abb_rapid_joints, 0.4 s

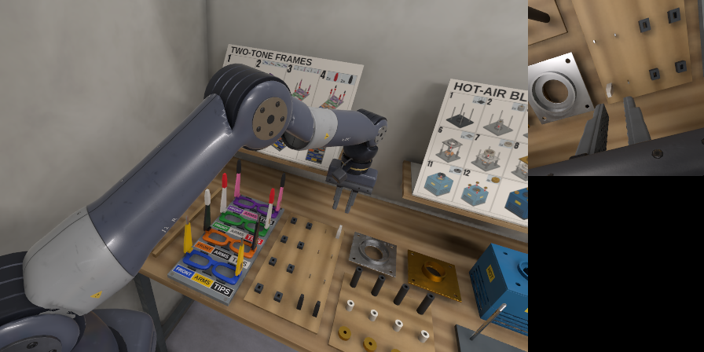R joints 62 62 40 0 78 -29, 354 -559 117, 1 0 -100, 56 83 1, 22. Torso joints 494. Camera -154 -221 568, 81 -19 -55, -18 -98 8
MoveAbsJ [62.4,62.2,39.7,0.4,78.1,-28.5], vmax, fine, tool0;
g_MoveTo 21.6;
Set_torso [494.0];

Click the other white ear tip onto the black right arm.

MoveAbsJ [63.1,67.6,37.7,0.3,74.2,-29.3], vmax, fine, tool0;
